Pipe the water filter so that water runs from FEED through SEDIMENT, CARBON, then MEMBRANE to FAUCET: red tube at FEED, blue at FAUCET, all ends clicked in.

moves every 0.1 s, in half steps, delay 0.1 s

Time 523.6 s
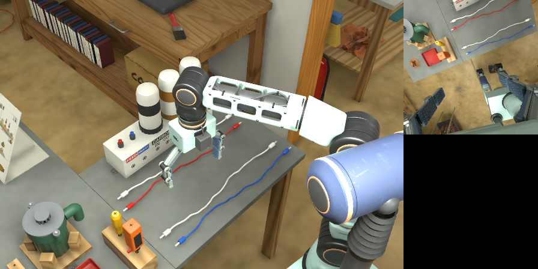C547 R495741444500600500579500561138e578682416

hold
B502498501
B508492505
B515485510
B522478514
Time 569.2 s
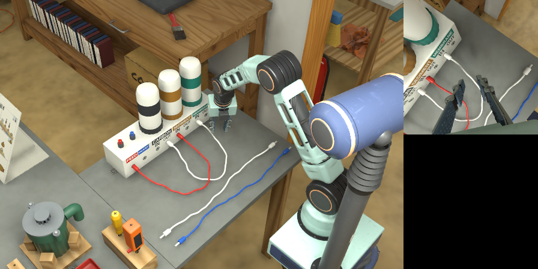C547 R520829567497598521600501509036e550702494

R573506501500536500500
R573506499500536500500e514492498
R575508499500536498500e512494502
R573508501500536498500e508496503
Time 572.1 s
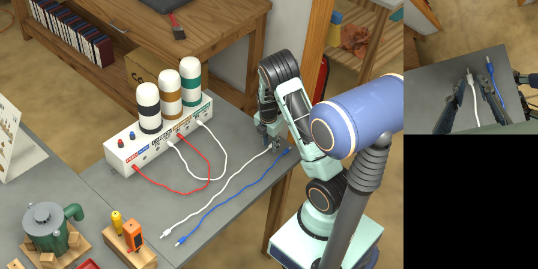C547 R567851565515598515570500429036e552710506

hold
hold
hold
hold
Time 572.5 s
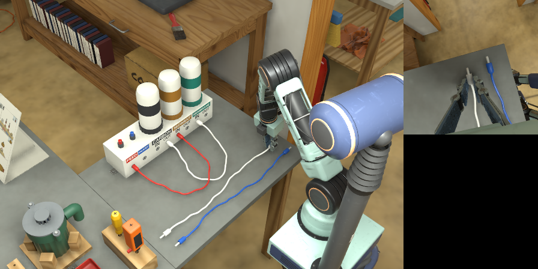C547 R568851565515598514570500429015e552710506

hold
R500496502500498500500
R500484502500494500500
R496468501500486500500
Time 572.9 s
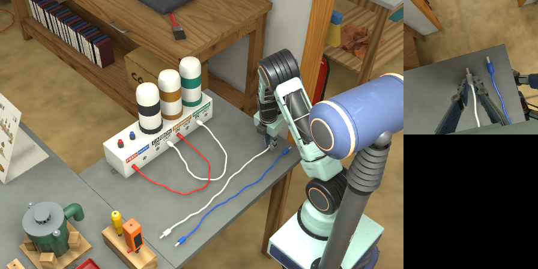C547 R567851565515598515571500430014e552710506

R490454499500476500500
R476452500500470500500
R460458500500466500500
R445468500500464500500
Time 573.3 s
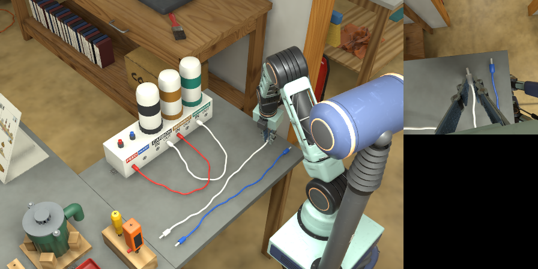C547 R564841565511598517583500445014e556703500

R436474501500464500500
R432476502500464500500
R427476501500462500500
R429478500500462500500
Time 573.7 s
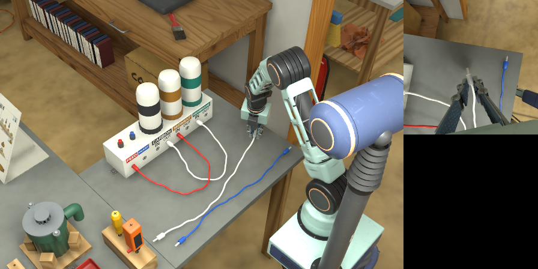C547 R549835565506598520595500470014e557700496

R429482500500464500500
R429488500500464502500
R429496500500464502500
R431504500500464500500
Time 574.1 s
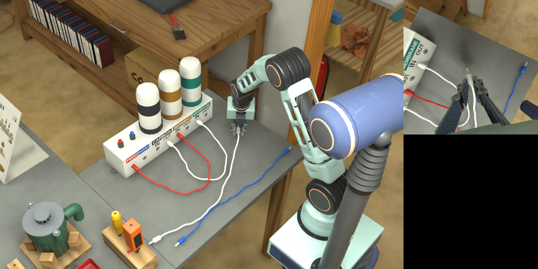C547 R534832565500598521600500498014e556699494

R430510502500464500500
R427514501500464500500
R429514500500464502500
R429514500500462502500
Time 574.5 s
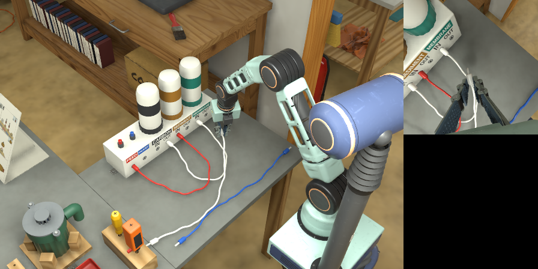C547 R518834566495598520597500525014e553703497

R434514504500464502500
R441516511500464500500
R450520517500464500500
R459522524500466502500
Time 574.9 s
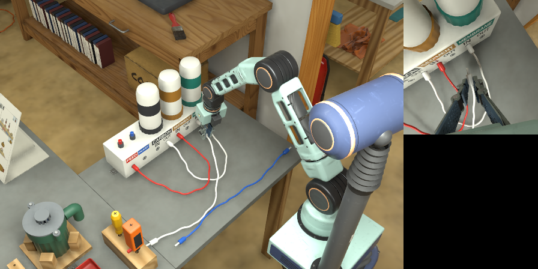C547 R504838567490598518586500551014e550708502

R466522527500468502500
R475518524500474502500
R484512516500484500500
R493506507502490500500
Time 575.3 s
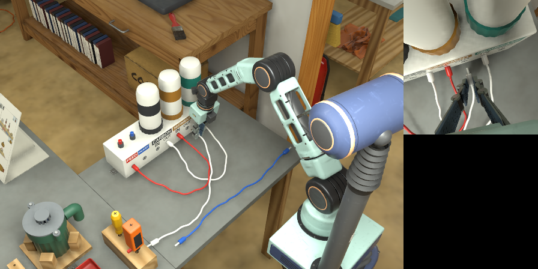C547 R497842573486598515573500569014e550716510

R498502502
hold
R500500500
hold
R496500503
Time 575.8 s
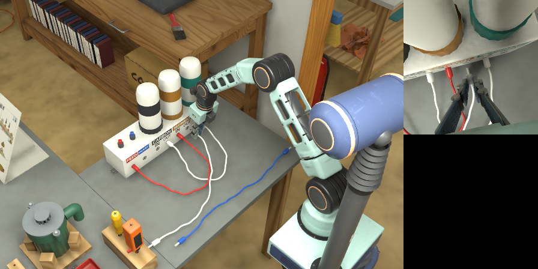C547 R497843573485598515571500571014e550717512

R491502507
R489502510
R489500510
R490498512
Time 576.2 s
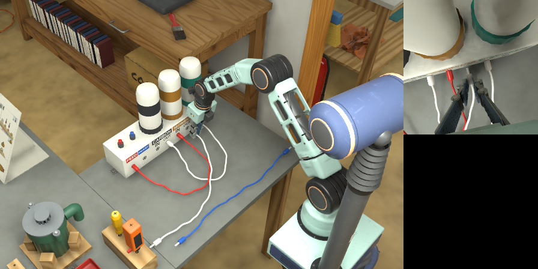C547 R495843575485598515571500571014e549718512

R488500512
R489502510
hold
hold
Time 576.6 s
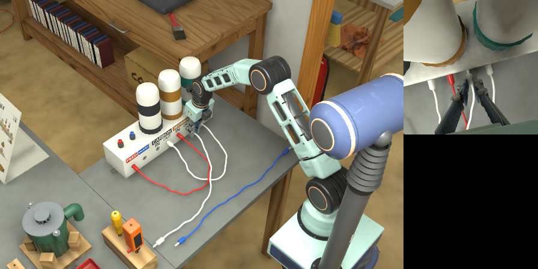C547 R493843577486598515571500571014e548721513

R486498514502500502500
R475498524503500504500
R470498531505500505500
R466498533507500507500
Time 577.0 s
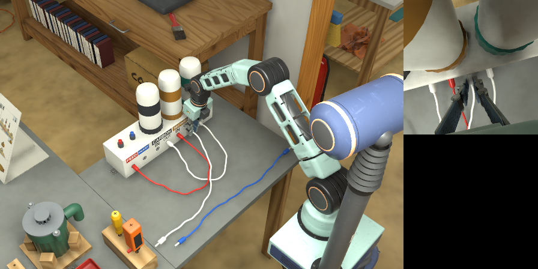C547 R492843578486598514571500571014e547723514

R466496533
hold
hold
hold
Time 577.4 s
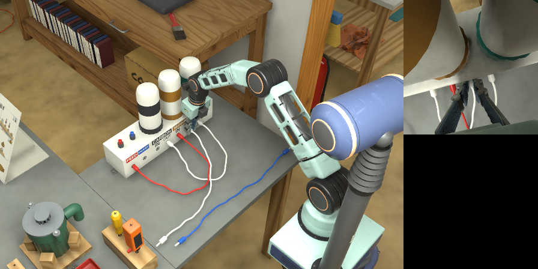C547 R490843580486598514571500571014e546725515

R486496512505500503500
R493496507502500502500
R498496502
R502496498
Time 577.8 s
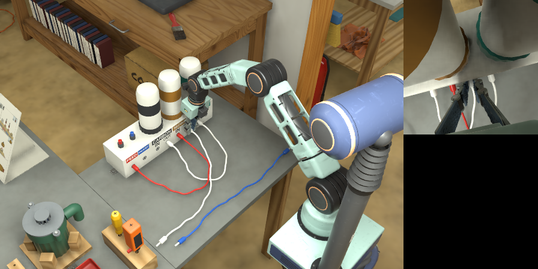C547 R490843580486598514571500571014e546725515

hold
hold
R502496498500500500522
hold
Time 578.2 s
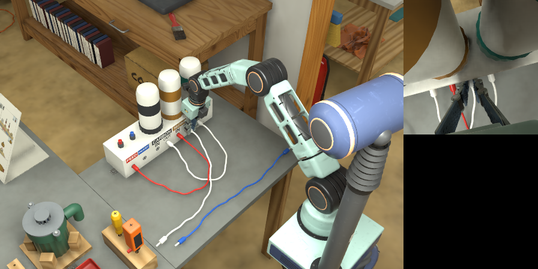C547 R490843580485598515571500571014e547724515

hold
hold
R500498500
R503486495500496500500
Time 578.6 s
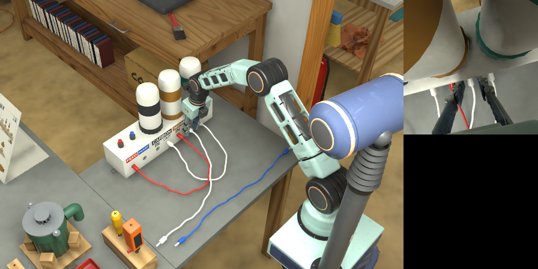C547 R490843580485598515571500571036e547723515

R508472489500494500500
R512454472500488500500
R512446456500480500500
R501458437500474500500
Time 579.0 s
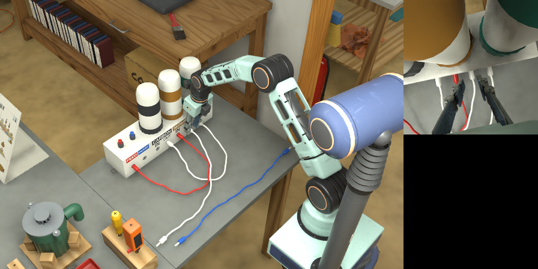C547 R492835575484598514565500576036e550718512

R488478421500470500500
R480488408500464500500
R480492404500462498500
R478494402498462498500
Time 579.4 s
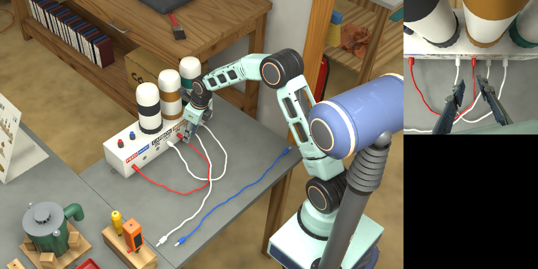C547 R490830557481598510545499589036e554708505

R476494403498462498500
R478496404500462500500
R478500404498462500500
R478504402498464500500
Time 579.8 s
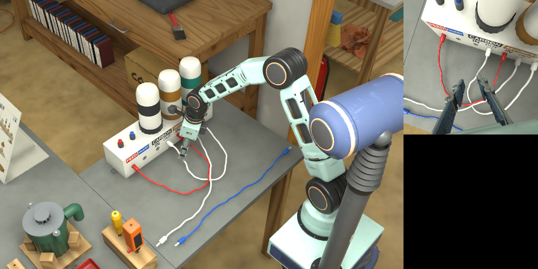C547 R485829536479598505517499598036e555703499

R478506406498464500500
R478506406500464500500
R478506402500462500500
R478506402500462498500
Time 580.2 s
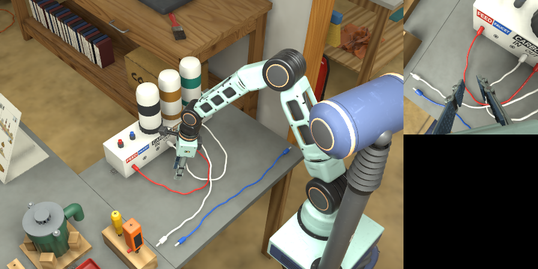C547 R480830515479598499489499599036e554701495

R480508402498462498500
R478508402498462500500
R478508402498462500500
R478506404500464500500
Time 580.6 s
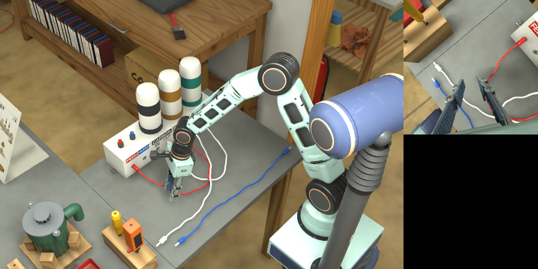C547 R475832493481598492461499592036e550701491

R480506408500464500500
R481504410500466500500
R480504416498468500500
R485504438498474500500
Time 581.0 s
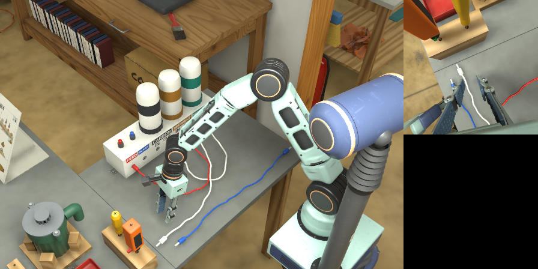C547 R470833473484598488438499578036e544702487

R492502461500484500500
R497500480500492500500
hold
hold
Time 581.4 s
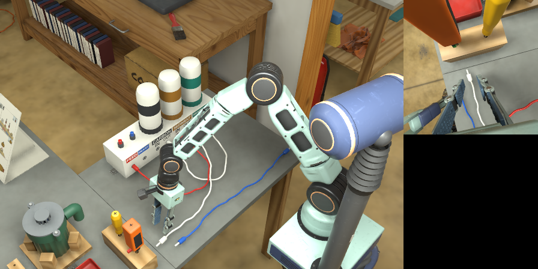C547 R468833465485598486429500571036e541704485

hold
R502516500500498500500
R504534499500496500500
R508556499500492500500
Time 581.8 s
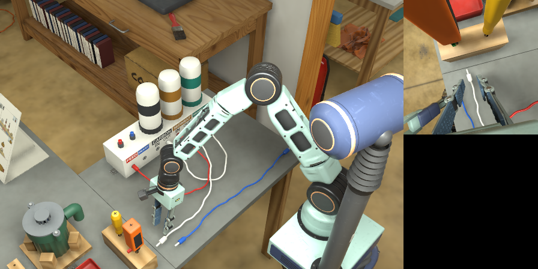C547 R469836465486598486429500570036e540704485

R510566499500490500500
R506560499500492500500
R502546502
R500526500
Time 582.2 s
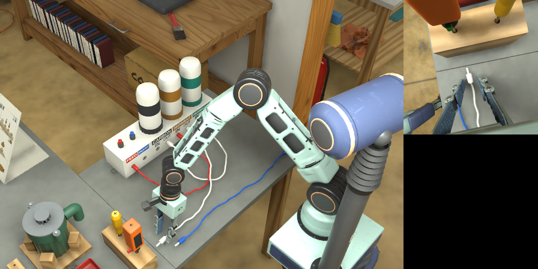C547 R470849465487598485425500566036e534711488

R500514500
R500504500
hold
hold
R500504500500500500490
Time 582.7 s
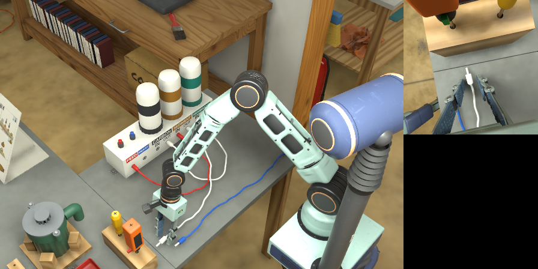C547 R470851465487598485425500566036e532713488

R500504500500500500490
R500504500500500500490
R500504502500500502470
hold
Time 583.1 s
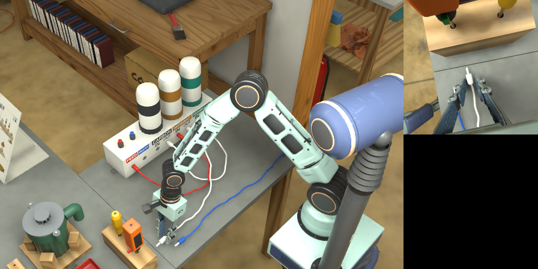C547 R470851465487598485425500566025e532713488

hold
hold
hold
R498494500500504500500
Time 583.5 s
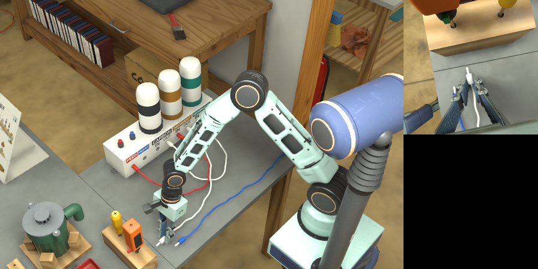C547 R470851465486598484425500566014e532713488

R498484500500508500500
R501468504500512500500
R502456512500520500500
R502454528500528500500
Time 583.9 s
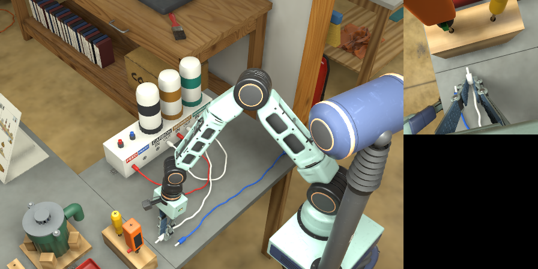C547 R470847466485598486430499571014e534710487

R504460544500534498500
R504468558500536498500
R506474570500536500500
R506478572500534500500
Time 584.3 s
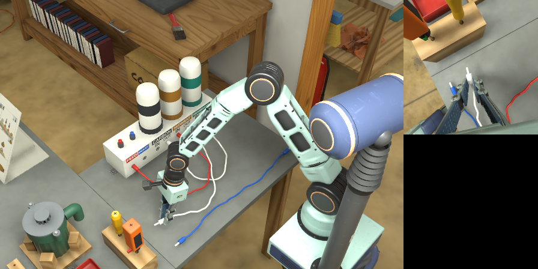C547 R471838476482598490451500587014e541704485

R506480570500536500500
R506482570500536500500
R506482572500534500500
R505482574500534500500
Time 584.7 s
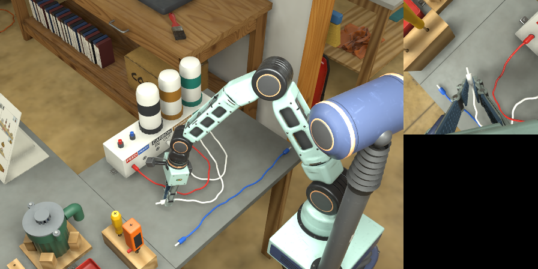C547 R473834492480598495476500597014e546701487

R506490570502534500500
R506498570502534500500
R505504572500536500500
R507510574500536500500
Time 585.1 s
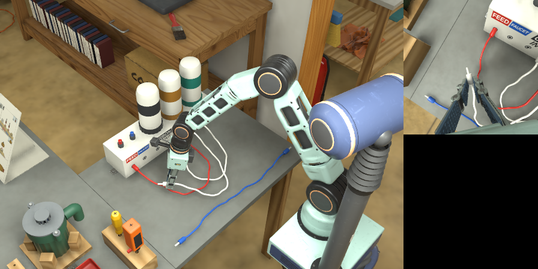C547 R474832508479598501502500600014e547701488

R507512574502536500500
R506510572502536500500
R506510572500534500500
R505512572500534502500
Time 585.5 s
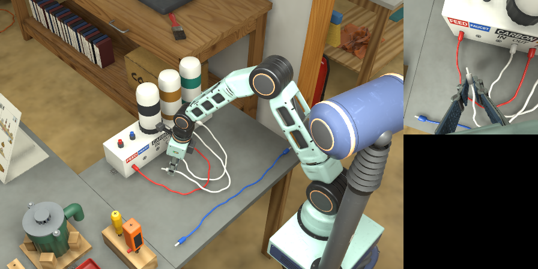C547 R476834524480598506530500595014e545704491

R502514568502534502500
R495516559502534500500
R485520551500534500500
R478522542502532500500
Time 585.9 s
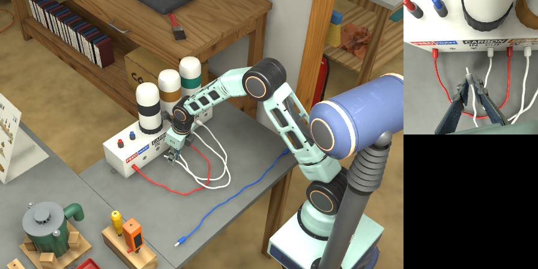C547 R475838538482598511554500584014e541708494

R474522532502528500500
R477518522502522500500
R484512514500514502500
R491506509500508502500
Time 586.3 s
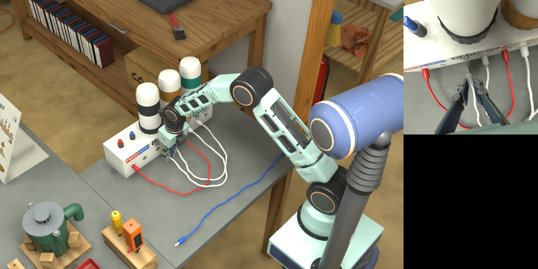C547 R470842545485598515569499573014e534715495

hold
hold
hold
R493500507
R486500514
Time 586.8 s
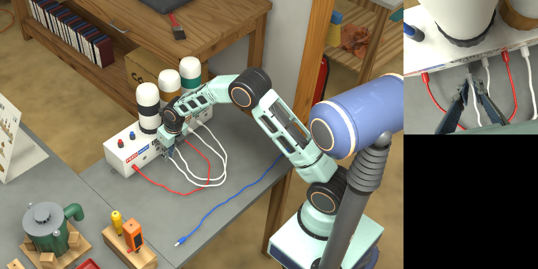C547 R470843546485598515571500571014e533717495

R486502514
R488500514
R486498514
R484500514
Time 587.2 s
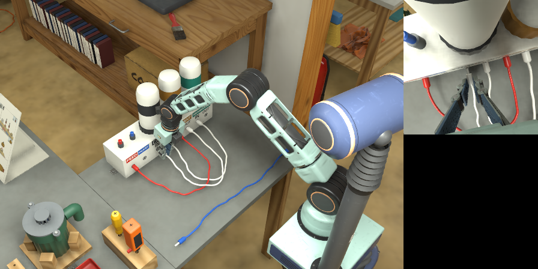C547 R467843549485598515570500571014e531719496

R479500519502500502500
R475500524503500504500
R474500526505500505500
R466498531507500507500
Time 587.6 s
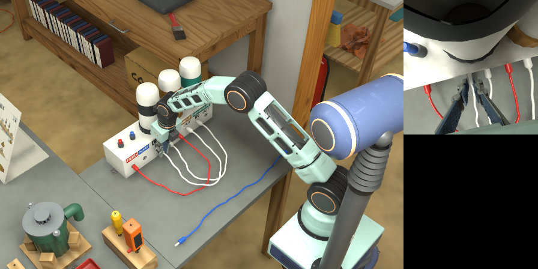C547 R464843551486598514571500571014e530723498

R472498526507500507500
hold
hold
R477498522
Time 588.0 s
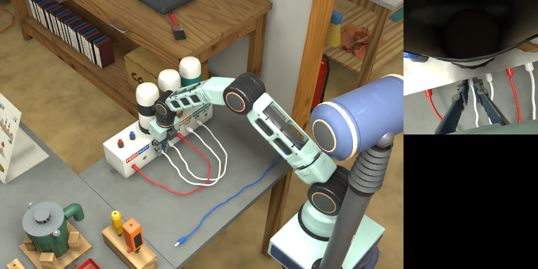C547 R463843552486598515571500571014e529724499

R479498519
R486498514505500505500
R493498507503500504500
R498498500500500502500
R502498498
